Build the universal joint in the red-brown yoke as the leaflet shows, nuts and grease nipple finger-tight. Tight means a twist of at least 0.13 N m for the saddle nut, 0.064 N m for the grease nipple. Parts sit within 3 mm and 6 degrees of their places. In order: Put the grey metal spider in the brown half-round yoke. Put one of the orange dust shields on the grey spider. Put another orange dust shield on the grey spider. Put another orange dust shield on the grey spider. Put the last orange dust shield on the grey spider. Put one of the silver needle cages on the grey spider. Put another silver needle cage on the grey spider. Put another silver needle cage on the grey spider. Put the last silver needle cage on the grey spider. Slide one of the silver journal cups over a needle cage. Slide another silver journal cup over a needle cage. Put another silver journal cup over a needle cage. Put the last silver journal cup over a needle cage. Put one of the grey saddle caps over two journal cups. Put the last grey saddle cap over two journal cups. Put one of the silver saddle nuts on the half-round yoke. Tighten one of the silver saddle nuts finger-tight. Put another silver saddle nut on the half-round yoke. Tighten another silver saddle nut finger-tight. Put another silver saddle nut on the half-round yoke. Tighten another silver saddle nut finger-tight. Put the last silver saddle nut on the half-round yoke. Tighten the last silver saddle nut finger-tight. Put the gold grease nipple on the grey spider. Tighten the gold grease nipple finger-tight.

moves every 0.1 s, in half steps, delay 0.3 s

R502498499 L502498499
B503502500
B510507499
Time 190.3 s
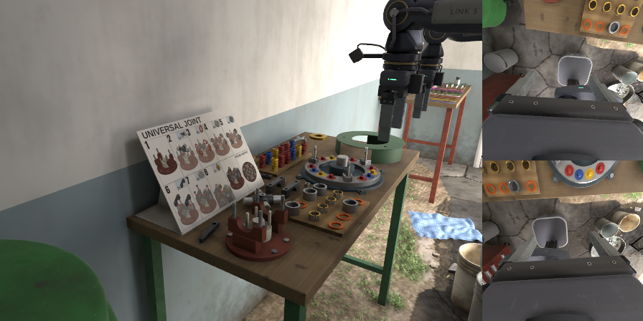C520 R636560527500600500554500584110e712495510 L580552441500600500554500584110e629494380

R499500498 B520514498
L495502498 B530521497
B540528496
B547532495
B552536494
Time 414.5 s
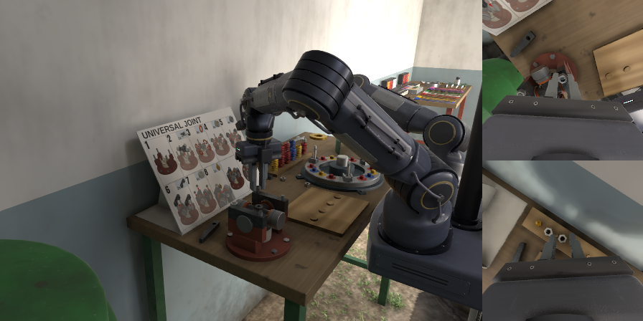C520 R506624605453588498495500600027e605551579 L514601479500600500594500534016e534522406

L501500497500624500500e478542493
L501500497500624500500
L501500497500622500500e479542495
L501500497500624500500
L501500497500622500500e480542497
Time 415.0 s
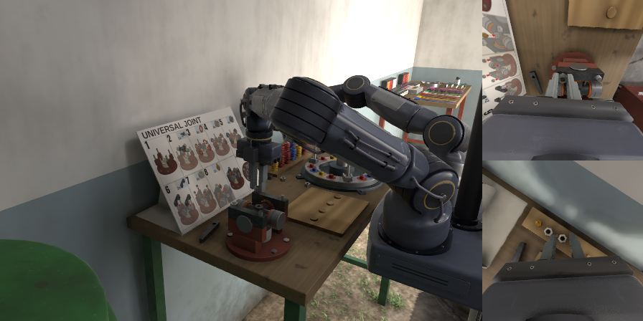C520 R506624605453588498495500600027e605552580 L514601479500600500573500432016e529532403

L502500499500626500500
L502500499500596500500e485534499
L502500499500550500500
hold
hold
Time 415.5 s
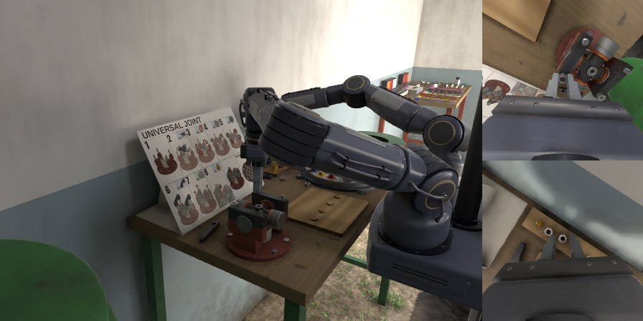C520 R506624605453588498495500600027e605552580 L514601479500600500473500404016e524542402

hold
L501500497500500500510
L501500497500500500508
hold
hold
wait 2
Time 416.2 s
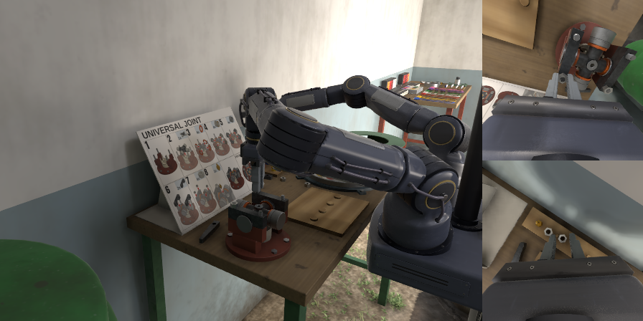C520 R506624605453588498495500600027e605552580 L514601479500600500461500408018e523544401

L504498501500474500500
L503498501500428500500e506480504
L502496499501392502500
L502498499500378500500e515464505
L504498499500376500500
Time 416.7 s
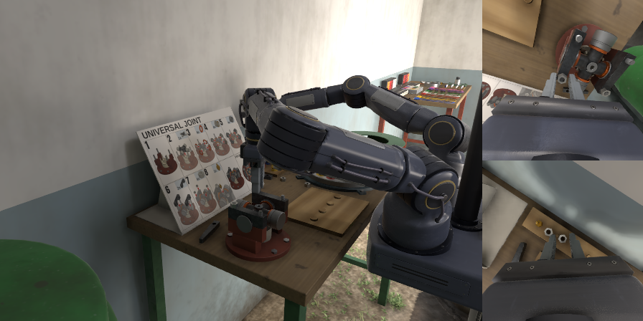C520 R506624605453588498495500600027e605552580 L514602479500600500473500404024e524543401

L502498499500378500500e514468510
L502498499500378500500
L502498499500376500500e515468512
L502498499498376501500
L502498499500378500500
